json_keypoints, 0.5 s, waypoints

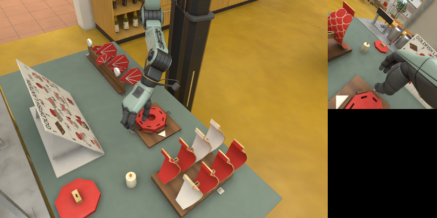R 279 400 872, 4 2 -100, 90 43 4, 46, tips 20 24 149, 31 89 150, 8 90 150, -13 48 79. Base. Camera 440 966 1584, -29 -62 -73, -93 37 6
{"arm": {"points": [274.1, 398.0, 992.1, 249.2, 385.5, 870.8, 309.1, 414.2, 873.7], "thumb": [19.9, 23.7, 148.6], "index": [30.7, 89.0, 149.7], "middle": [8.3, 89.6, 149.8], "ring": [-13.3, 48.2, 79.4]}, "base": [0.0, 0.0, 0.000]}

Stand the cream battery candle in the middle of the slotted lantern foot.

{"arm": {"points": [339.4, 530.5, 1035.7, 320.0, 502.5, 916.0, 356.8, 557.3, 915.4], "thumb": [18.7, 23.7, 148.6], "index": [30.8, 88.6, 149.5], "middle": [8.3, 88.4, 149.8], "ring": [-13.3, 48.4, 79.1]}, "base": [0.0, 0.0, -0.001]}
